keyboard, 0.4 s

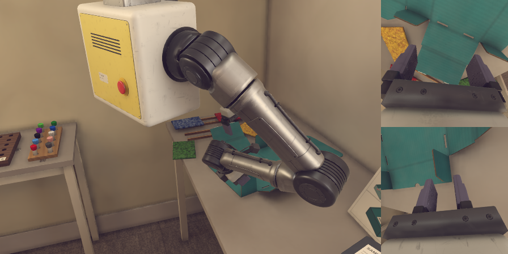R 131 665 963, 47 77 44, 44 22 -87, 32. L 158 620 1263, 23 97 11, -80 25 -55, 90. Base. Camera 1565, -3 44 90, 100 6 0

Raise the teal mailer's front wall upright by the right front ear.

R> a5 f15 w5 k8 e1 l9 x3 L> f2 s1 i2 e5
